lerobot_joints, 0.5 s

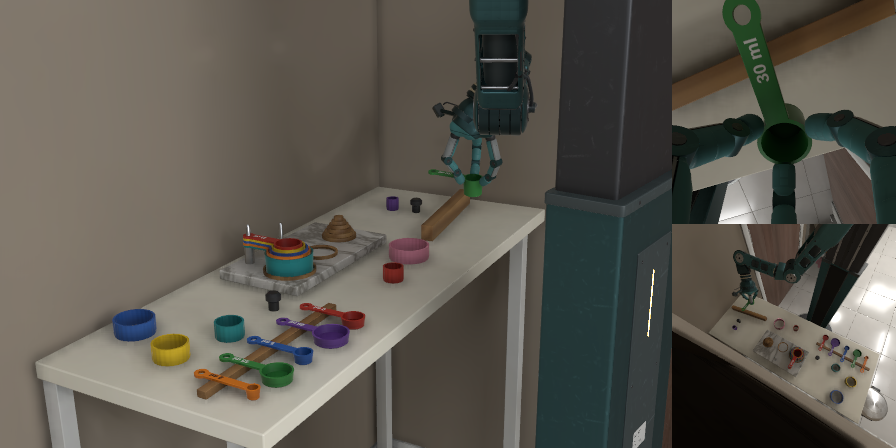R joints 63 25 81 40 -114 74, 337 -364 107, 8 -12 -99, -59 -81 5, 36, tips 0 -26 152, 23 13 152, -23 13 152. Torso joints 756. Base. Camera -588 1151 590, 62 -72 -31, -77 -64 -3
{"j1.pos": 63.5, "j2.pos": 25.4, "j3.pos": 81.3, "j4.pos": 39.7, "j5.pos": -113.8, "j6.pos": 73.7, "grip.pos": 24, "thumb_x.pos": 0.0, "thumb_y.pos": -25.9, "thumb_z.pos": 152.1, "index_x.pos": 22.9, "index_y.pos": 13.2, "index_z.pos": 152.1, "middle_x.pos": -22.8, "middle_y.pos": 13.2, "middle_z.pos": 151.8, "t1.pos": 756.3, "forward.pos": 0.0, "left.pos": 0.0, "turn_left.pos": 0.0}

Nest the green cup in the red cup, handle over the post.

{"j1.pos": 52.4, "j2.pos": 11.7, "j3.pos": 106.6, "j4.pos": 46.0, "j5.pos": -113.4, "j6.pos": 96.1, "grip.pos": 14, "thumb_x.pos": 0.0, "thumb_y.pos": -18.7, "thumb_z.pos": 149.8, "index_x.pos": 12.7, "index_y.pos": 7.7, "index_z.pos": 148.3, "middle_x.pos": -12.8, "middle_y.pos": 7.7, "middle_z.pos": 147.5, "t1.pos": 756.3, "forward.pos": 0.0, "left.pos": 0.0, "turn_left.pos": 0.0}
